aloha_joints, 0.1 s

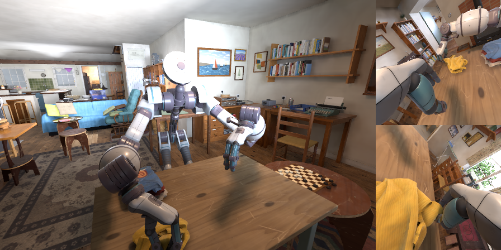R joints 94 24 -24 53 63 -72 -70, 1029 -300 843, 35 -8 -93, 41 91 7, 0, tips 21 54 151, 30 71 154, 6 68 153. L joints 87 28 -34 100 62 -75 -5, 829 41 950, 15 -19 -97, -62 74 -24, 61, tips 22 -17 153, 30 -98 154, 5 -99 155. Torso joints 331. Base. Camera 1388 -336 1308, -92 30 -27, 31 95 -2
[1.511, 0.491, -0.600, 1.738, 1.078, -1.301, -0.085, 0.51, 0.022, -0.017, 0.153, 0.030, -0.098, 0.154, 0.005, -0.099, 0.155, 1.648, 0.424, -0.421, 0.918, 1.101, -1.251, -1.213, 0.00, 0.021, 0.054, 0.151, 0.030, 0.071, 0.154, 0.006, 0.068, 0.153, 0.331, 0.000, 0.000, 0.000]

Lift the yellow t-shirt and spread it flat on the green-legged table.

[1.511, 0.491, -0.600, 1.738, 1.078, -1.301, -0.084, 0.51, 0.022, -0.018, 0.153, 0.030, -0.098, 0.154, 0.005, -0.099, 0.155, 1.626, 0.444, -0.406, 1.005, 1.079, -1.246, -1.104, 0.00, 0.023, 0.063, 0.148, 0.029, 0.060, 0.150, 0.006, 0.065, 0.152, 0.331, 0.000, 0.000, 0.000]
